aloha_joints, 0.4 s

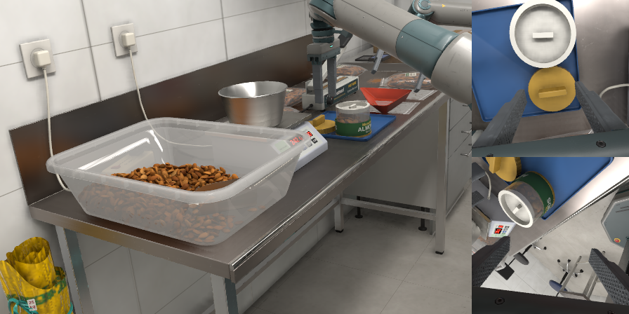R joints 92 49 -81 98 -48 72 -95, 574 -122 154, -18 72 -67, -66 -59 -46, 128. L joints 115 5 -122 61 -53 79 62, 725 25 115, 0 0 -100, -29 96 0, 79. Torso joints 585. Base. Camera -396 1210 508, 76 -56 -33, -61 -78 -10
[2.013, 0.079, -2.126, 1.061, -0.934, 1.383, 1.084, 0.61, 1.612, 0.847, -1.416, 1.714, -0.838, 1.251, -1.662, 1.00, 0.585, 0.000, 0.000, 0.000]

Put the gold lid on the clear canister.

[1.995, 0.074, -2.129, 1.032, -0.939, 1.384, 1.065, 0.61, 1.612, 0.845, -1.416, 1.714, -0.839, 1.251, -1.661, 1.00, 0.585, 0.000, 0.000, 0.000]
